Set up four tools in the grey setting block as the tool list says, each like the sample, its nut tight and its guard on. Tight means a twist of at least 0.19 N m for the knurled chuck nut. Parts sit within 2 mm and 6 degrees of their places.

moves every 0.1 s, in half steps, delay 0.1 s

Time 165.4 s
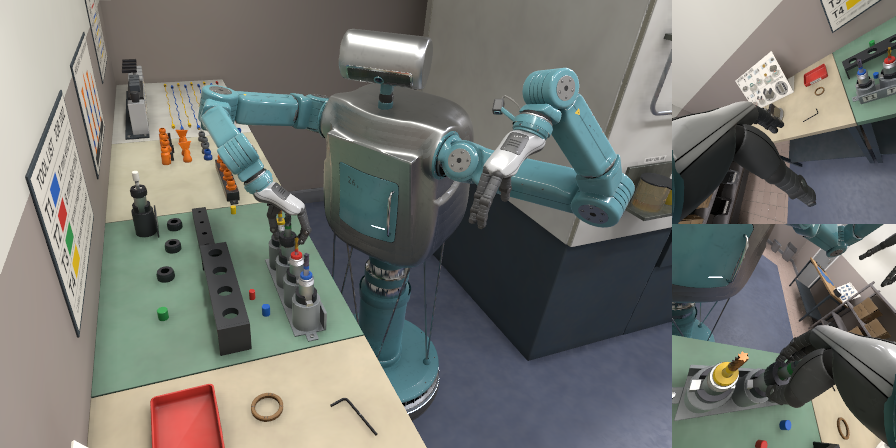C532 R481657483499600501585501447034t515522624i524571625m506571625e429602556 L576608439500600500565500576096t515512623i521394624m504394625e640614463

R498500502498596500500
R498500502498582500500
R500500502500574500500e564384511
R500500502500568500500
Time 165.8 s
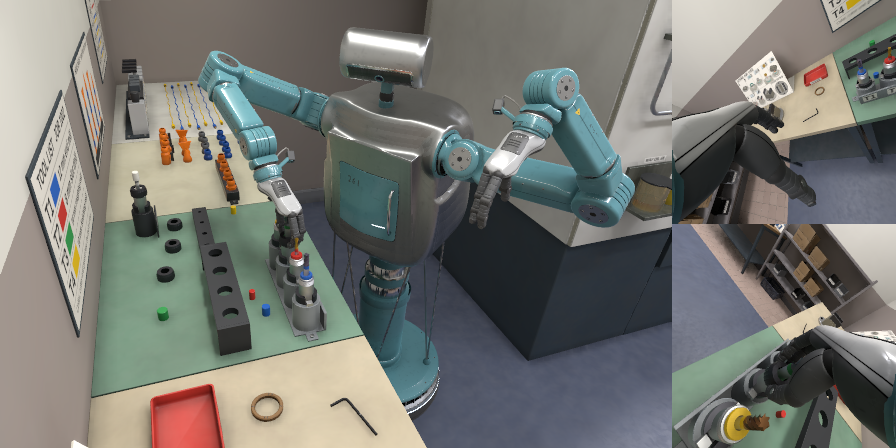C532 R481657483500600500547500412034t515522624i524571625m506571625e436581562 L576608439500600500565500576096t515512623i521394624m504394625e639614463

R500500502500562500500t501516496i499492498m500490497e606390490
R498500504500556500500t501518495i499491498m500489496e587426490
R498500504500554500500e546468490
R498500502500560500500t502518496m500488496e508502488
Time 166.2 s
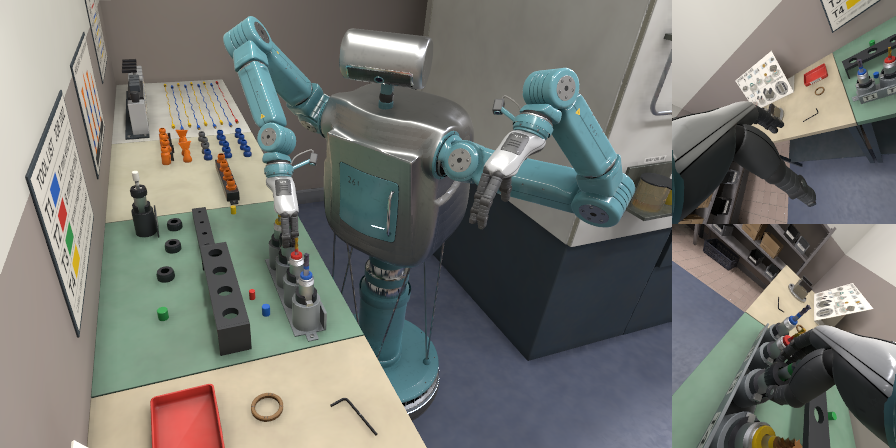C532 R481657484500600500507500400034t514522624i524571625m506571625e452565560 L576608439500600500565500576096t515512623i521394624m504394625e640614463

R500500500500580502500e489526474
R500500500500600502500e488542453
R500500500500610502500e505548434
R500500500500612500500
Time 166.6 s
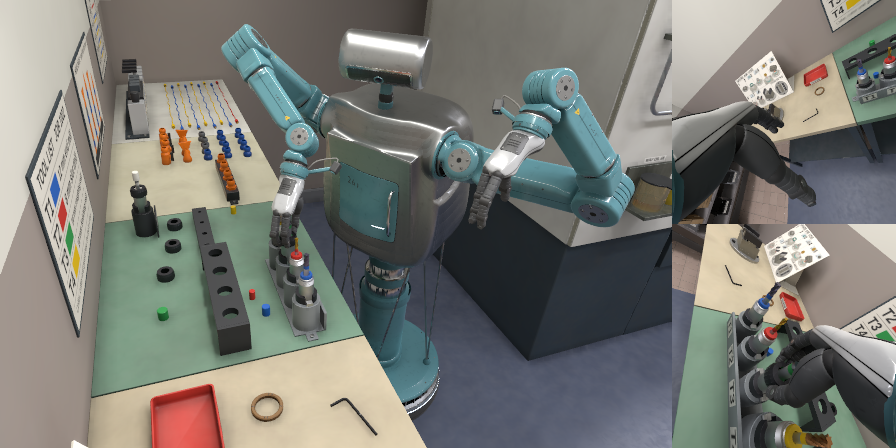C532 R481657483501600500436500423034t514522624i524570625m506571625e451573551 L576608439500600500565500576096t515512623i521394624m504394625e639614463

R500500502502612500500
R500500502502606502500e551530434
R502500502502588502500e520554441
R502500502502566500500e500562454
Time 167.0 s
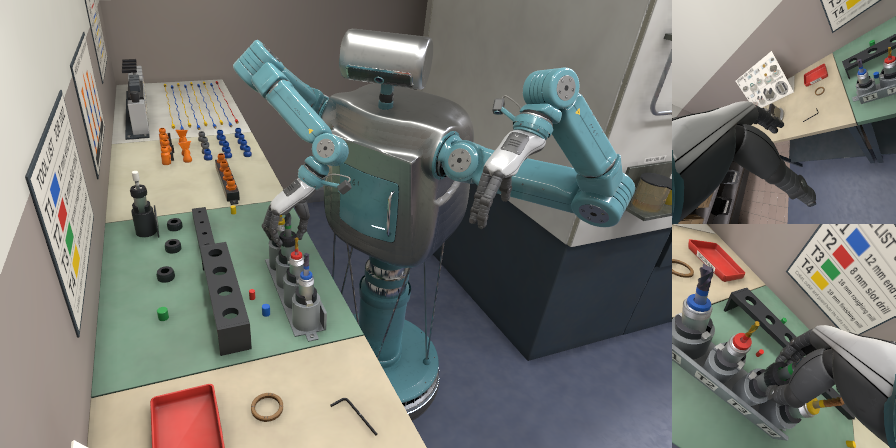C532 R481657483500600499403500476034t515522624i524570625m506571625e459579538 L576608439500600500565500576096t515512623i521394624m504394625e640614463

R502500502502536500500
hold
hold
hold
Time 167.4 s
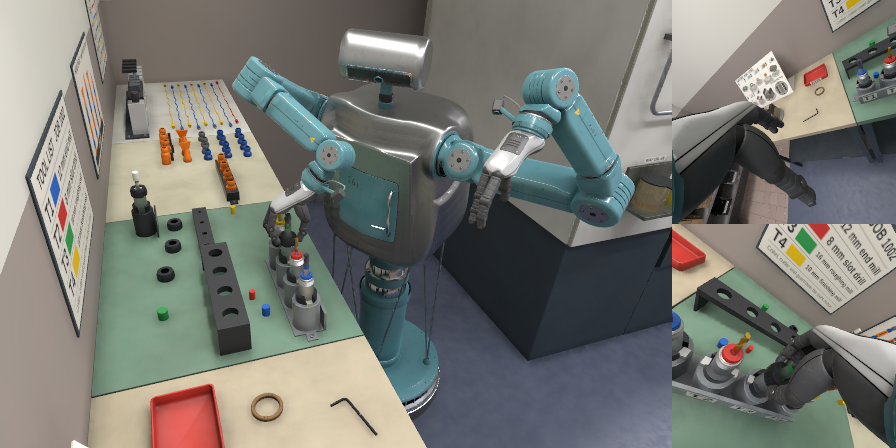C532 R481657483500600500400500492034t515522624i524571625m506571625e459584535 L576608439500600500565500576096t515512623i521394624m504394625e640614463

Rt503517496
R502500502502492500500t501508498i500496499m500495498e492508500
R502500502500482500500t499500500i500501500m500500501e482510505
R502500502500468500500t499499500m500501500e472512511
R500500502502454500500t499498500i500501500m500501500
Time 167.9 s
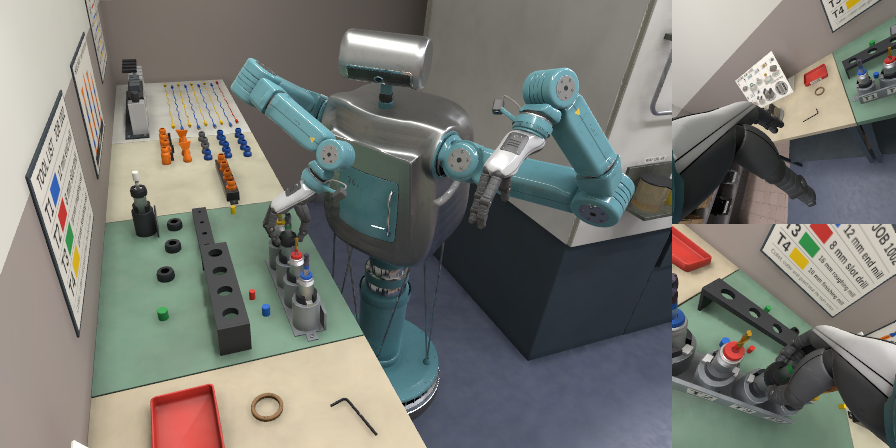C532 R481657483500600499402500480037t515521624i524573625m506573626e456585536 L576608439500600500565500576096t515512623i521394624m504394625e640614463

R500500502502432500500t499498500i500501500m500502499
R500500502500410500500t500497500i500503500m500503500
R500500502500398500500t500497500i500504500m500504500
R498500502500394500500
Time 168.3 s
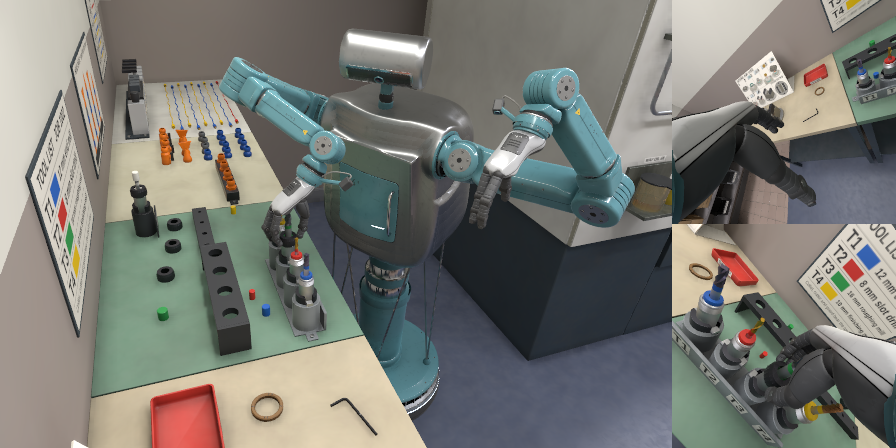C532 R481657484500600500424500435042t515518624i524575625m506575626e444587546 L576608439500600500565500576096t515512623i521394624m504394625e640614463

R498500500500392498500e427524575
R498500500500394498500
R498500500500400500500m501500500
R498500500500408498500
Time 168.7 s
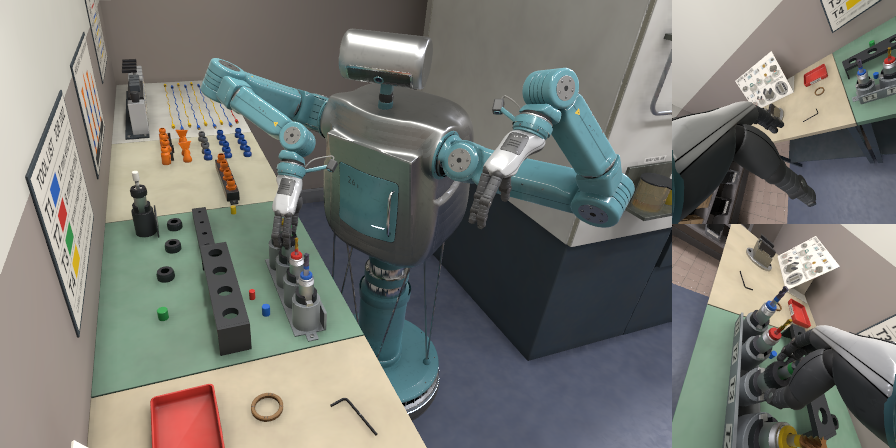C532 R481657484499600501500501400046t515517624i524577625m506577626e431593559 L576608439500600500565500576096t515512623i521394624m504394625e639614463

R498500498500414498500
R498500498500418498500
R498500498500420500500e480572497
R498500500500416500500
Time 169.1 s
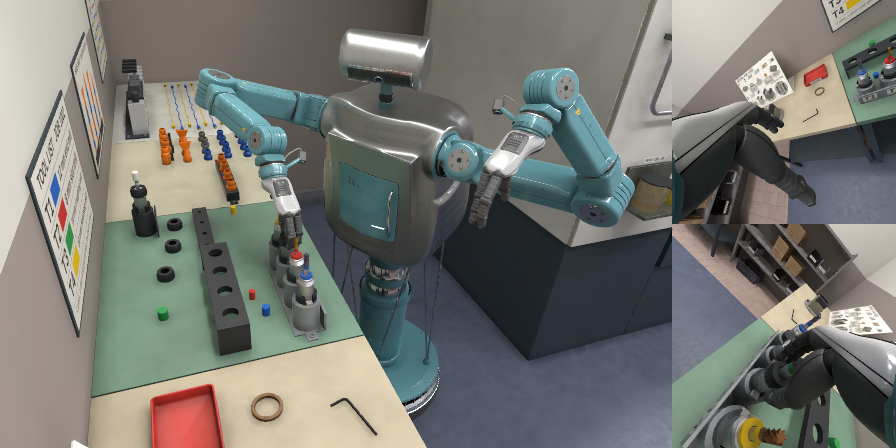C532 R481657484500600500557500418046t515517624i524578625m507577626e426603562 L576608439500600500565500576096t515512623i521394624m504394625e640614463

R498502500500410500500
R498500498500402500500
R500500498500396500500
R500500498500392500500
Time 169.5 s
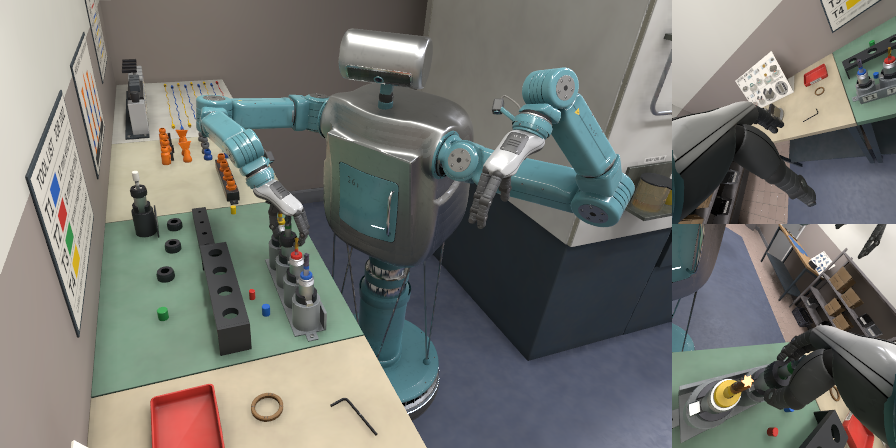C532 R480657484500600500593500464046t515517624i524578625m507577626e429616552 L576608439500600500565500576096t515512623i521394624m504394625e640614463

R502502498500390500500e563510419
R502502498500390502500
R500500500500390502500
R502500500500390504500e589474428
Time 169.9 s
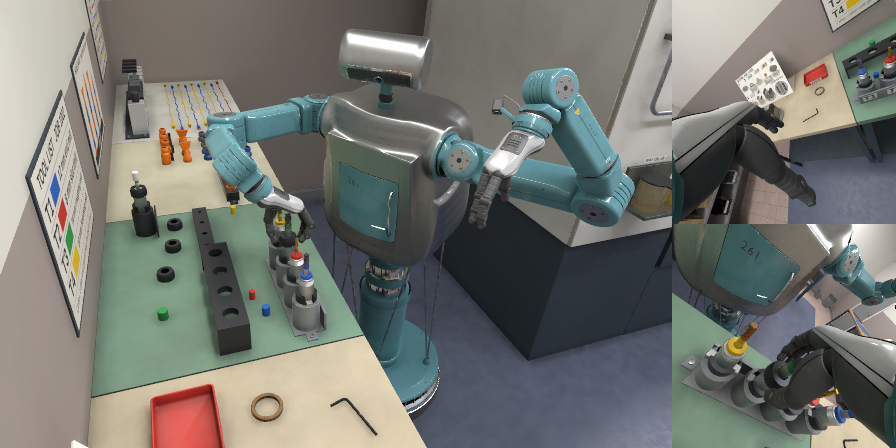C532 R480657483502600500587499550046t515517624i524578625m507577626e444617535 L576608439500600500565500576096t515512623i521394624m504394625e640614463

R502500500500390504500e588452444
R500498498500402504500t500505500i500495500m500494500e584438455
R498500498500422504500e567440473
R496498500500450504500i500495500m500494500e543456488
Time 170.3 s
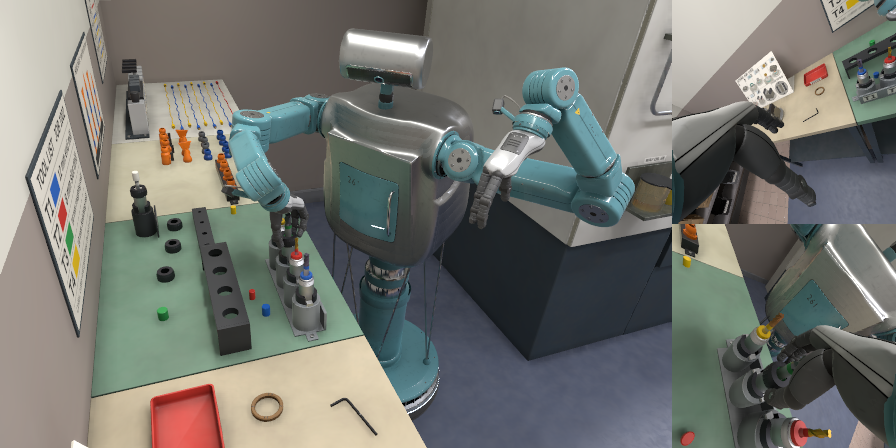C532 R481657483501600500535499594039t515519624i524574625m507573626e460607526 L576608439500600500565500576096t515512623i521394624m504394625e640614463

R498500500t500499500i500495500m500494500
R500500500498508502500i500495500m500499499
R498500500498534502500t501504500i499498500m500497499e474516507
R498500498500558500500t501515498i499495499m499493498e457528516
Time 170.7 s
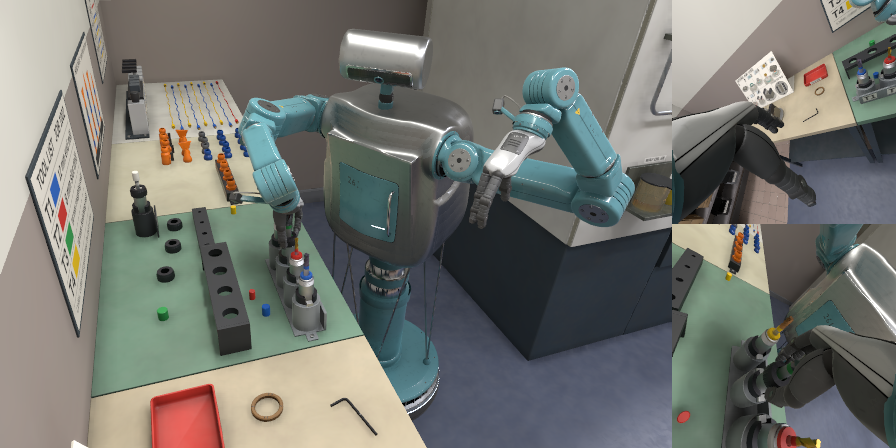C532 R481657483500600500536500593038t515519624i524571626m507572626e460606526 L576608439500600500565500576096t515512623i521394624m504394625e639614463

R498502498500582500500t502522495i498490497m499488496
R498502500500598500500t502522494i498488497m499487495
R498500500500606500500t502523494i498487497m499485495
R498500500500610500500
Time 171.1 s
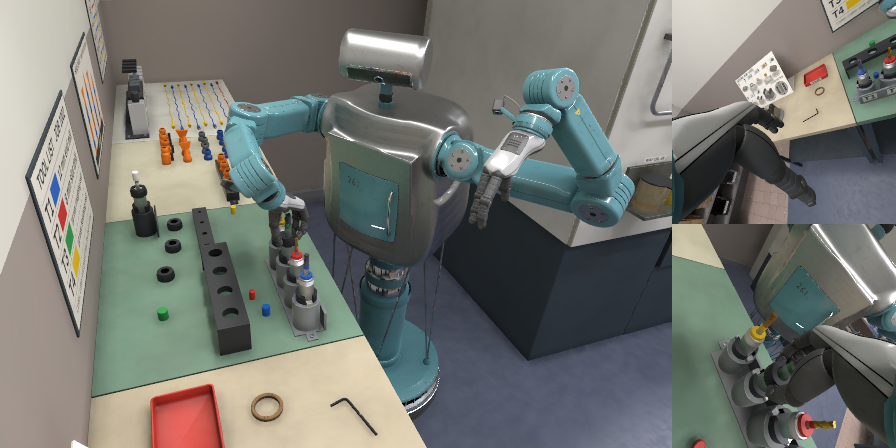C532 R480657483499600500586501552034t515522624i524571625m506571625e445608535 L576608439500600500565500576096t515512623i521394624m504394625e639614463

R498500500500612500500t501522494
R498500500498612498500t501523494e430476587
R498500500498610498500
R498500500498608500500e465444579
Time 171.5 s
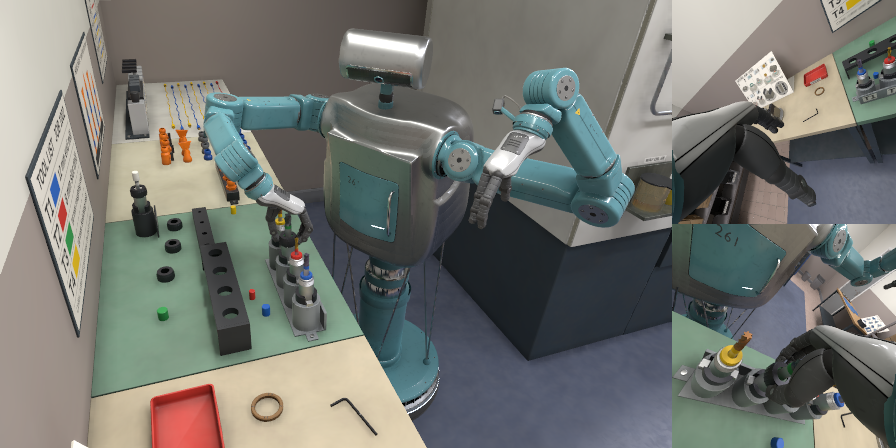C532 R480657483499600500599501484034t515522624i524570625m506571625e431604552 L576608439500600500565500576096t515512623i521394624m504394625e639614463

R498500500500604500500e489420566
R498500502498598498500
R498500502498586498500
R500500500500578500500e580370507
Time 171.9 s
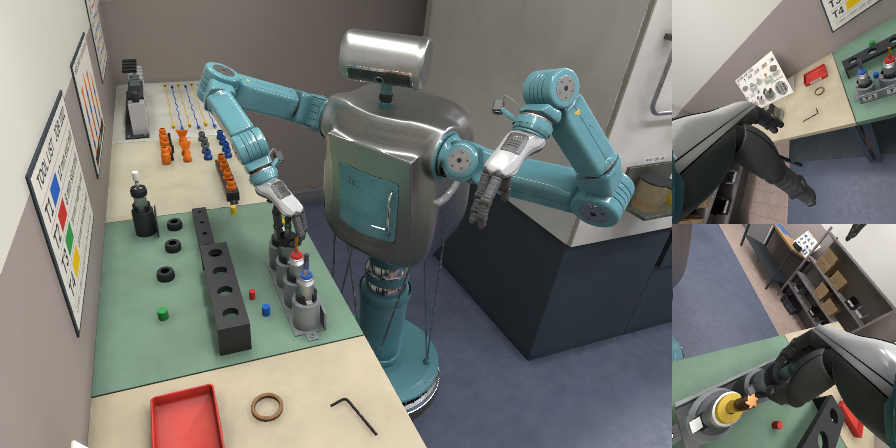C532 R481657483500600500563500422034t514522624i524570625m506571625e433586562 L576608439500600500565500576096t515512623i521394624m504394625e640614463

R500500500500566500500
R498500502500548502500t501522494i499489497m500487496
R498500502500532500500
R498500502500524500500t502523494m500486495
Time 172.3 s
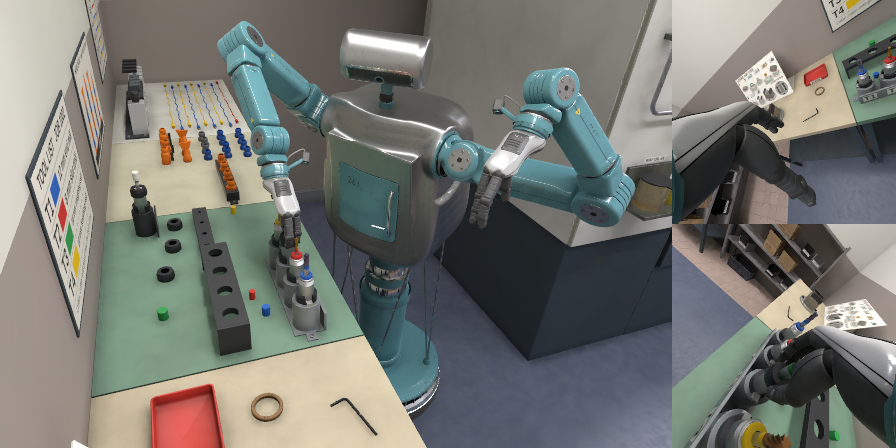C532 R481657483500600500526500404034t513522624i524570625m506571626e453565560 L577608439500600500565500576096t515512623i521394624m504394625e640614463

R498500502500524502500
R498500504502524502500t503523494e583466487
R498500504502524502500e536486497
R498500502500524500500
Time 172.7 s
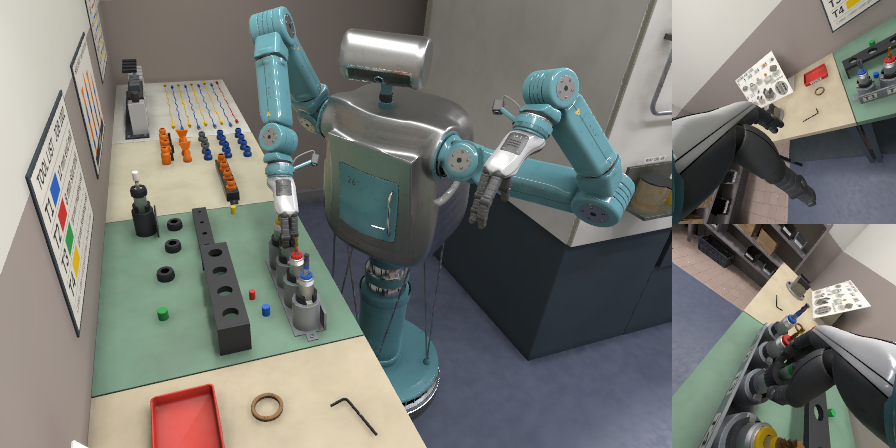C532 R481657484500600501508501400034t513522624i524570625m506571626e468558557 L577608439500600500565500576096t515512623i521394624m504394625e640614463

R498500502498524500500
R500500502500526500500
R500502502500552500500e480514491
R502502502500584502500e473528475
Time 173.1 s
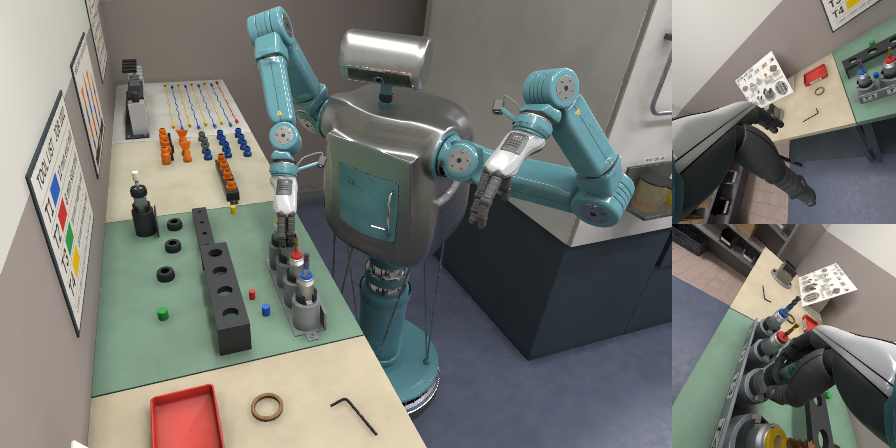C532 R481657484500600500490500401034t514522624i524570625m506571626e464560557 L576608439500600500565500576096t515512623i521394624m504394625e640614463

R502500502500604500500e476542455
R502500502500608500500e486552439
R504500502502610500500e491566428
R504500502502610500500e493580422
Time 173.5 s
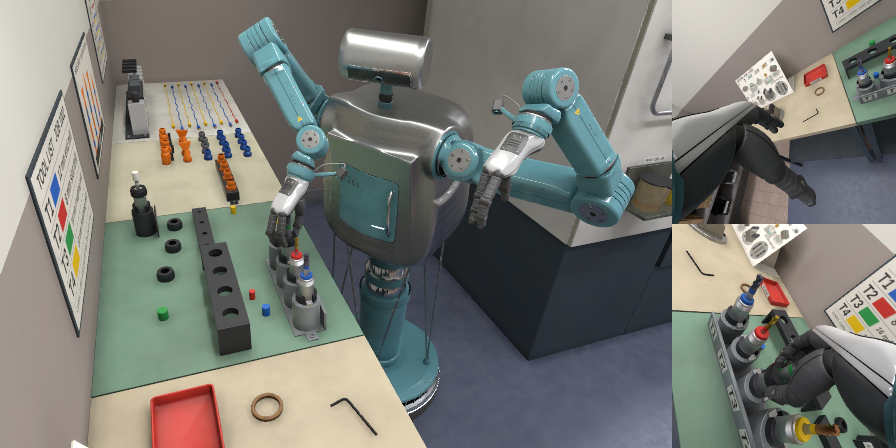C532 R481657483500600499426499433034t513522624i524570625m506572626e460570546 L576608439500600500565500576096t515512623i521394624m504394625e639614463

R504500502502594500500e493582432
R504500502502574500500t508522494m499484494e494574448
R504500504502546500500e499550466
R504500506502520500500t513522495
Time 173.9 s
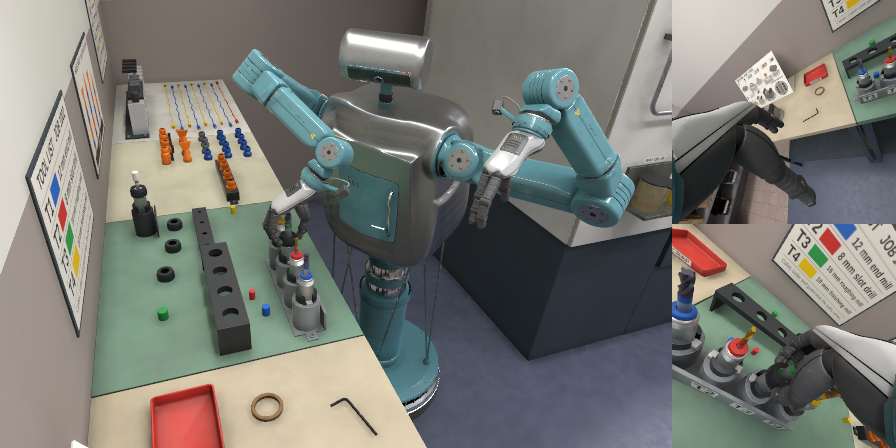C532 R481657483500600499401500487032t507523623i525569625m506573626e459584535 L576608439500600500565500576096t515512623i521394624m504394625e639614463

hold
hold
Rt515522494i496489497m499483494
Rt509513498i498493499m500489497
R502498504t501502500i500499500m500498500e494510498
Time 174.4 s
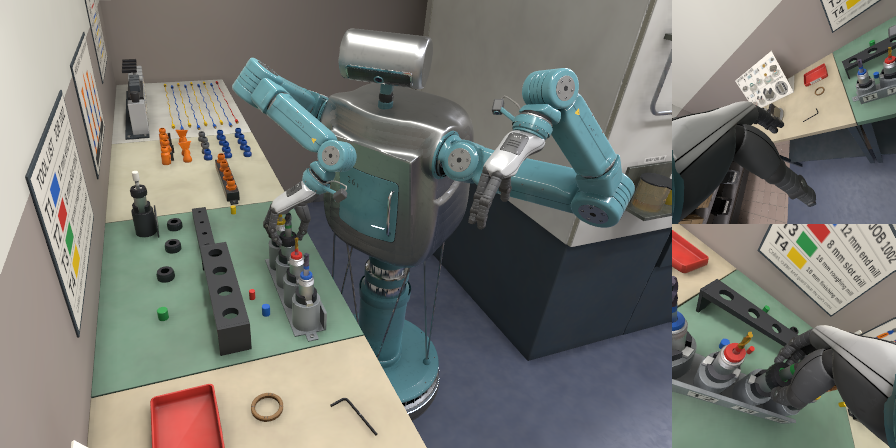C532 R481657483499600499400499490032t508523623i526569625m506573626e459584535 L576608439500600500565500576096t515512623i521394624m504394625e640614463

Rt500499500i500501500m500501500e490514498
Rt500499500i500501500m500501500
Rt500498500i499502500m500501500
Rt500498500i499502500m500502500
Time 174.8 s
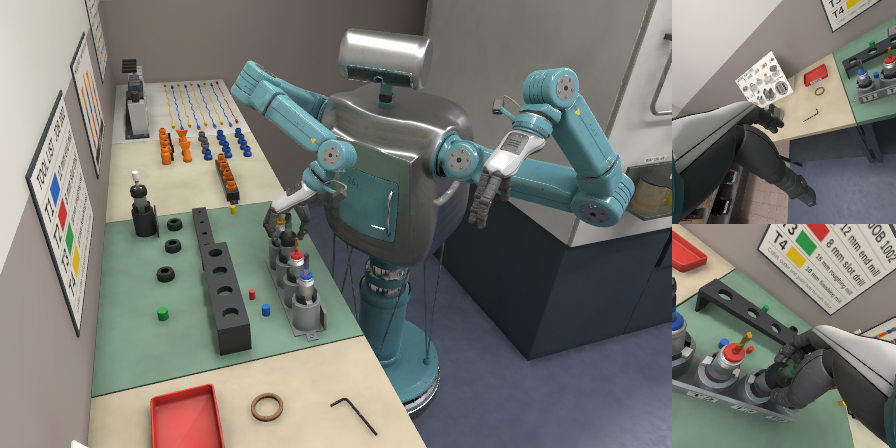C532 R481657483500600499400499491037t507522624i527572626m507575626e458586535 L576608439500600500565500576096t515512623i521394624m504394625e640614463

Rt502493500i499507499m500507499
R502500502t505494500i499507499m500506499
Rt506495501i498506500m500502500
Rt505498501i498501501m500499500
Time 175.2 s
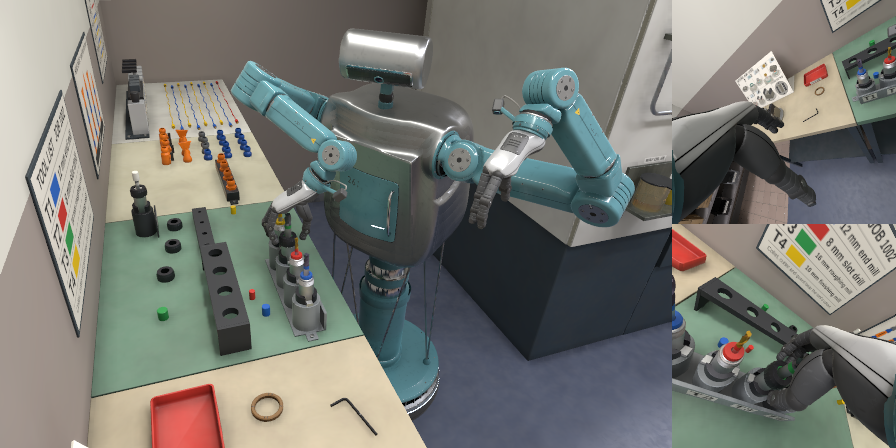C532 R481657483500600500400500492050t512515624i525580625m507580626e458586534 L576608439500600500565500576096t515512623i521394624m504394625e640614463

R500496500
R500484500t502500500e496498504
R500466500e492502504
R498442500m500499500e492490512
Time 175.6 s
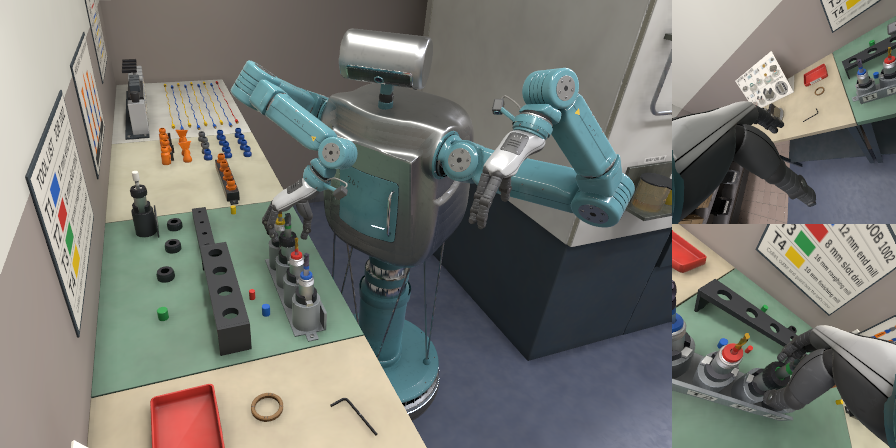C532 R481653483500600500400500491050t515515624i524579626m507580626e457586535 L576608439500600500565500576096t515512623i521394624m504394625e640614463

R494426504500498500500e497466524
R488422509500492500500
R475430519500484500500
R457450528500476500500e448486552
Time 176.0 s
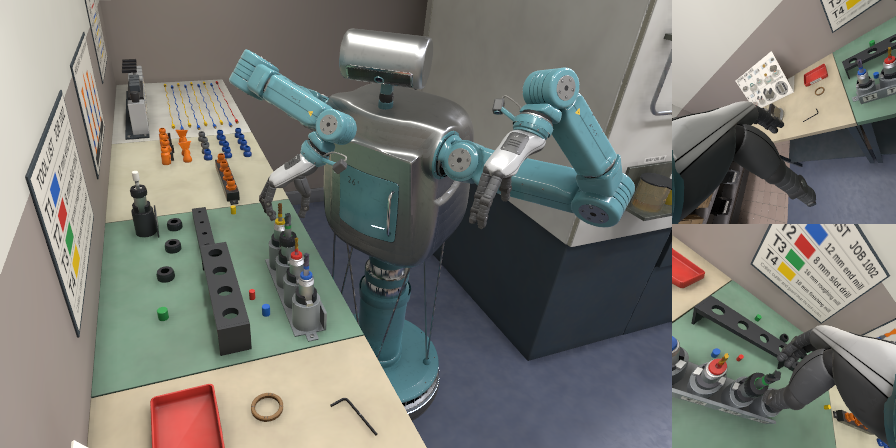C532 R479638485500600500401500486049t515515624i524579626m507579626e455579542 L577608439500600500565500576096t515512623i521394624m504394625e640614463

R444468536500468500500e433494565
R438484541502464500500
R434494545500462500500
R432504545500460500500
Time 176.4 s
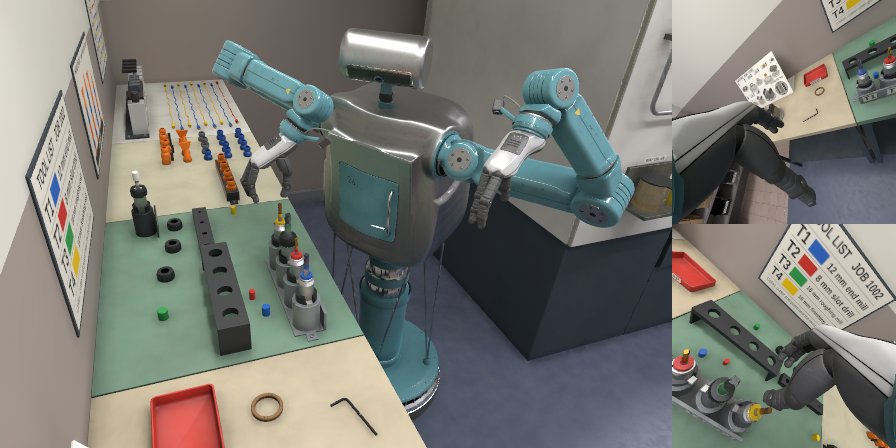C532 R464634495500600499409500458049t515515624i524579626m507579626e440579557 L576608439500600500565500576096t515512623i521394624m504394625e639614463

R432510545500460500500
R434514545502460500500
R434518545500460500500
R434524545500460500500
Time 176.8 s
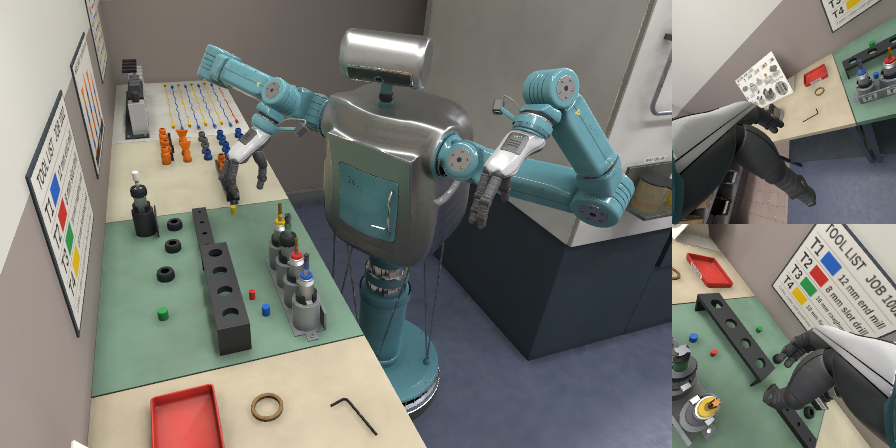C532 R452636503500600500423500436049t515515624i524579626m507579626e426588578 L576608439500600500565500576096t515512623i521394624m504394625e639614463

R432526545500460500500e465552611
R432528545502460500500e478552607
R434528545500460500500e488554606
R434532545500460500500
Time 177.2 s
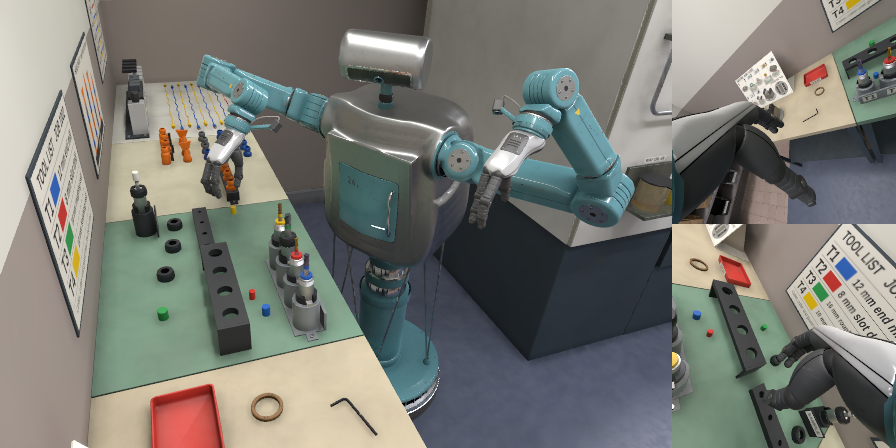C532 R438642513500600500445500416049t515515624i524579626m507579626e420599600 L576608439500600500565500576096t515512623i521394624m504394625e639614463

R432534545500460500500
R432536545500462500500
R432538545500460500500
R434540545502460502500
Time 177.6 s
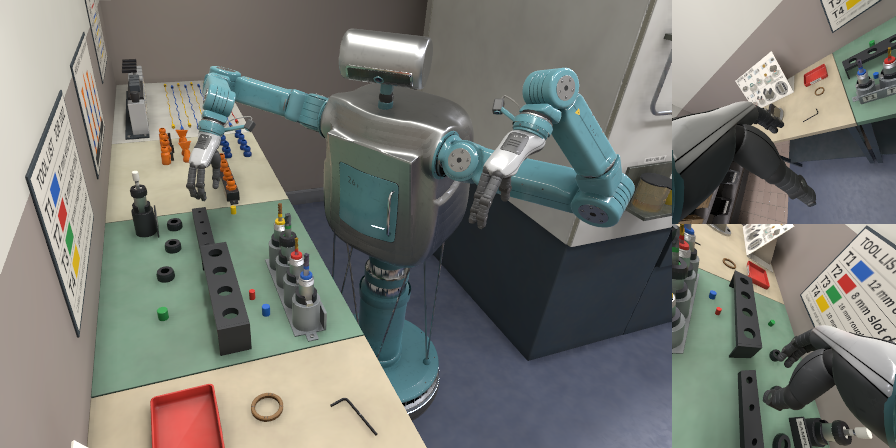C532 R422651524501600500475500403049t515515624i524579626m507579626e422610618 L576608439500600500565500576096t515512623i521394624m504394625e639614463

R432542545502460502500
R432544545500460500500
R432548545500460500500
R434552545500458502500
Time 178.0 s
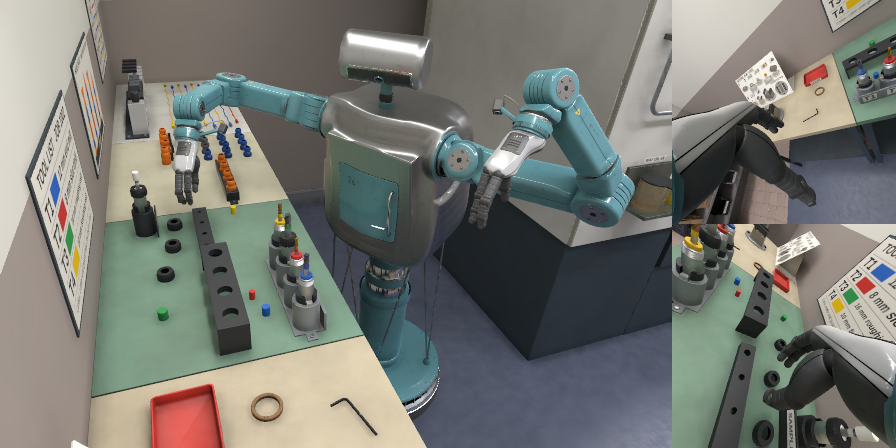C532 R408660533501600500503500400049t515515624i524579626m507579626e425616625 L576608439500600500565500576096t515512623i521394624m504394625e639614463

R434558543500460502500
R438562541500462502500
R449564534500468502500
R467560523500480502500
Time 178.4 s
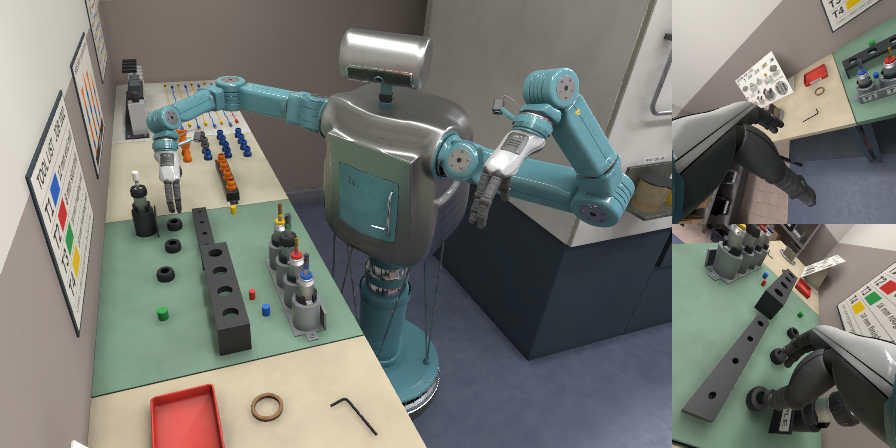C532 R397672540500600499526499403049t515515624i524579626m507579626e424619624 L576608439500600500565500576096t515512623i521394624m504394625e640614463

R484550511502490500500
R496530504e496498492
R500512500
R500502500500500502500
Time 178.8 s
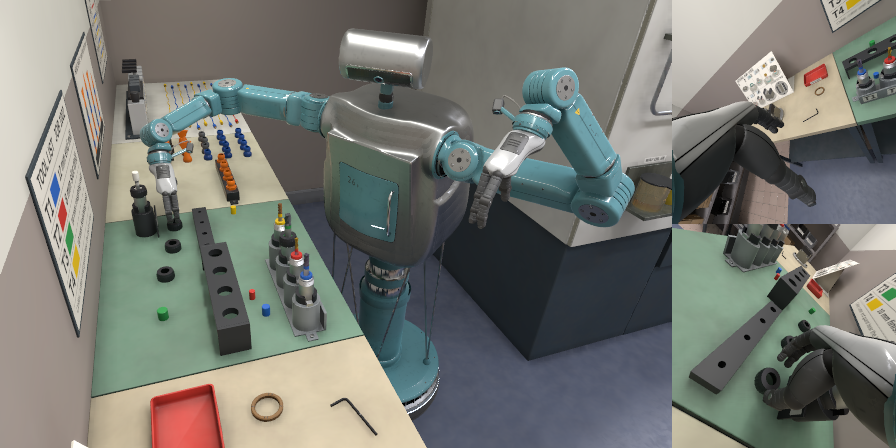C532 R395679542500600500530500405049t515515624i524579626m507579626e423620622 L576608439500600500565500576096t515512623i521394624m504394625e640614463

hold
hold
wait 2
R500508498
R498518498
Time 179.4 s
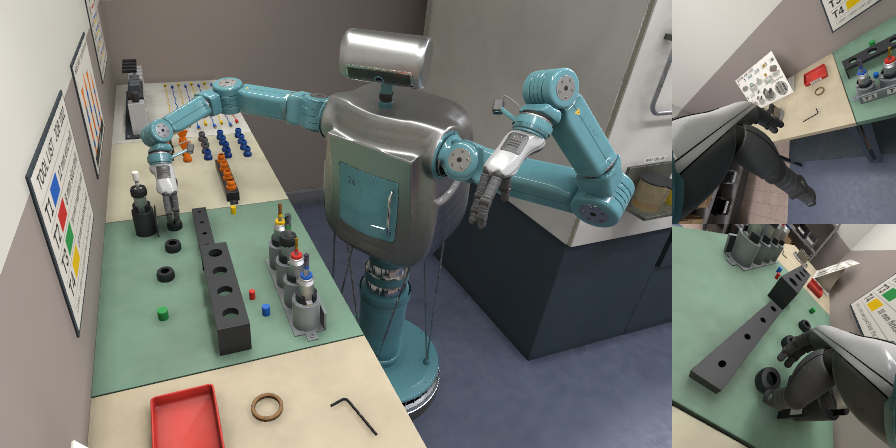C532 R395679542500600500530500405049t515515624i524579626m507579626e423620622 L576608439500600500565500576096t515512623i521394624m504394625e639614463

R498530500
R500534500t500503500i500496500m500497500
R500526500t500505500i500494500m500494500
R500516500
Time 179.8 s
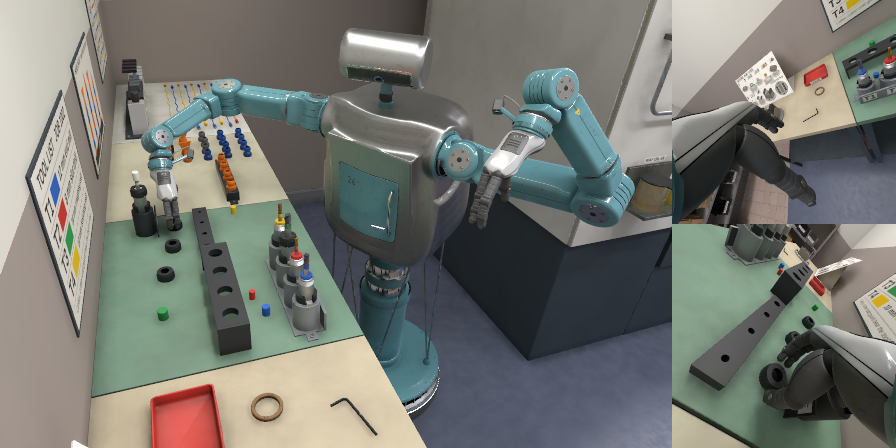C532 R395685542500600500530500405046t515516624i524577626m507577626e423621621 L576608439500600500565500576096t515512623i521394624m504394625e639614463

Rt500504500
Ri500497499m500499499
R500500500t501507499i500495499m500497499
Rt501512497i499493498m500495498
Rt501517496i499492498m499493498
